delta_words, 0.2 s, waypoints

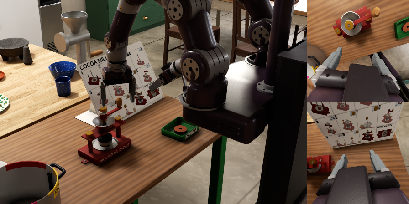R 22 739 1609, -57 70 43, 61 0 80, 70. L -124 673 1335, -1 100 1, 95 1 30, 94. Base. Camera 1786, 0 45 89, 100 0 0

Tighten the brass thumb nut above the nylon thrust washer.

R right 0 L right 20 up 9 near 18 ccw 23 tipright 1 B500500500
